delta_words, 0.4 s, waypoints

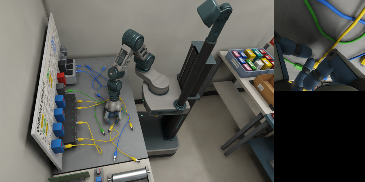R -53 1084 624, 0 91 -42, 71 -30 -64, 38, tips 0 -31 128, -24 0 98, 0 26 153, -28 0 154. Base. Camera 1916, 7 77 63, 100 -10 0

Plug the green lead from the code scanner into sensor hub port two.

R right 0 tipaway 0 open 5t500500500i500500500m500505505r497500503 B500500500
